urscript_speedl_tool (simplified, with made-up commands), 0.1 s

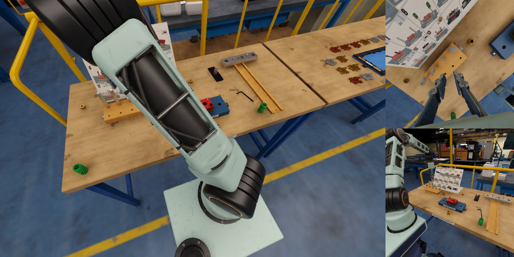R -309 443 494, 1 100 0, 98 -1 -20, 25. Base. Camera 625, 0 85 53, 100 0 0

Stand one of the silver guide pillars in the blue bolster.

speedl(in_tool([0.003, -0.222, -0.014, -0.03, -0.01, -1.18]), a=5)
rq_move(210)
set_base([0.000, 0.000, 0.00])
